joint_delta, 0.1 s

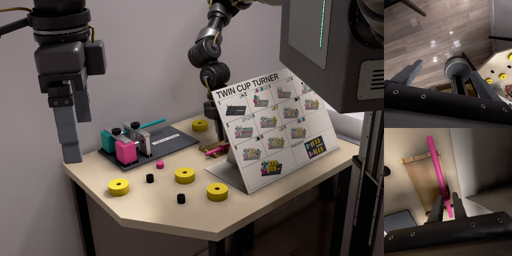R joints 55 73 -104 125 -51 -23 100, 236 -383 52, -10 16 -98, -51 84 19, 21. L joints 131 32 -130 89 -75 34 140, 560 332 439, 0 0 -100, 0 -100 0, 110. Torso joints 855. Camera 466 846 668, -9 -90 -42, -99 12 -4

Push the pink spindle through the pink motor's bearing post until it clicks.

R500501500499500503499500
